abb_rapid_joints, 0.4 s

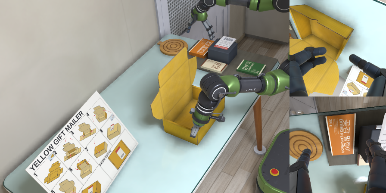R joints -12 30 64 -10 -55 -164, 706 -101 117, 0 0 -100, -100 1 0, 126, tips 0 -75 146, 12 74 146, -12 74 147. L joints 55 1 109 1 -87 -123, 384 520 147, 44 -34 -83, -15 89 -44, 47, tips 0 33 129, 12 -32 131, -12 -32 131. Torso joints 658. Base. Camera -115 1323 1114, 52 -56 -65, -81 -58 -14
T_ROB_R: MoveAbsJ [-12.2,30.1,64.4,-9.9,-55.2,-164.4], vmax, fine, tool0;
T_ROB_R: g_MoveTo 126.1;
T_ROB_R: Set_thumb [0.0,-75.1,145.6];
T_ROB_R: Set_index [11.5,74.0,146.5];
T_ROB_R: Set_middle [-11.5,74.0,146.6];
T_ROB_L: MoveAbsJ [55.4,0.8,109.2,1.2,-86.8,-123.2], vmax, fine, tool0;
T_ROB_L: g_MoveTo 47.4;
T_ROB_L: Set_thumb [0.0,32.9,129.4];
T_ROB_L: Set_index [11.5,-31.7,130.8];
T_ROB_L: Set_middle [-11.5,-31.6,131.0];
Set_torso [658.0];
Set_base [0.0,0.0,0.0];

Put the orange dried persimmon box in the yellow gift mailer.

T_ROB_R: MoveAbsJ [-12.0,32.9,51.8,-11.2,-45.6,-162.3], vmax, fine, tool0;
T_ROB_R: Set_thumb [0.0,-74.8,145.6];
T_ROB_R: Set_index [11.5,73.5,146.6];
T_ROB_R: Set_middle [-11.5,73.6,146.7];
T_ROB_L: g_MoveTo 48.1;
T_ROB_L: Set_thumb [0.0,33.3,129.4];
T_ROB_L: Set_index [11.5,-31.9,130.9];
Set_base [0.0,0.1,0.0];
